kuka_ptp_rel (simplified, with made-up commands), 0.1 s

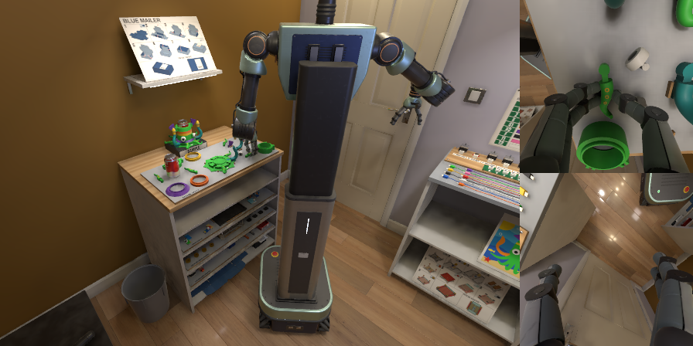R joints 6 59 78 58 -90 -100, 424 -592 1077, 0 0 -100, 0 100 0, 126, tips 0 -75 146, 12 74 147, -12 74 147. L joints -11 9 97 9 -86 -138, 351 286 891, 0 0 -100, 76 65 0, 13, tips 0 15 145, 12 -15 146, -12 -14 146. Torso joints 945. Base. Camera -1016 177 1625, 84 3 -54, 5 -100 1

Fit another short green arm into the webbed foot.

R: PTP_REL {A1 -0.04, A2 0.02, A3 0.05, A4 0.02, A5 0.01, A6 0.04}
L: PTP_REL {A1 -0.15, A2 1.22, A3 1.97, A4 1.13, A5 -1.80, A6 1.05}
L: GRIP(0.5)
